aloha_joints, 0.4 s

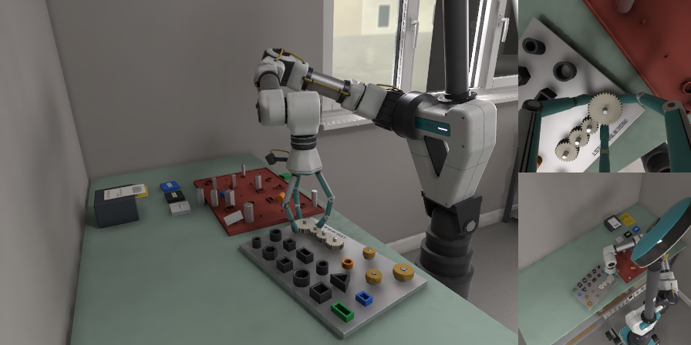R joints 127 27 -111 107 -70 76 48, 474 -11 871, 0 0 -100, -91 -42 0, 52, tips 0 -32 199, 29 17 199, -29 16 199. Torso joints 204. Base. Camera 806 703 1301, -28 -90 -34, -95 31 -5
[2.223, 0.476, -1.934, 1.864, -1.216, 1.332, 0.838, 0.30, 0.000, -0.032, 0.199, 0.029, 0.017, 0.199, -0.029, 0.016, 0.199, 0.204, 0.000, 0.000, 0.000]

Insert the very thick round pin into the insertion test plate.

[2.225, 0.476, -1.932, 1.862, -1.213, 1.335, 0.836, 0.34, 0.000, -0.037, 0.199, 0.031, 0.018, 0.199, -0.032, 0.018, 0.199, 0.204, 0.000, 0.000, 0.000]
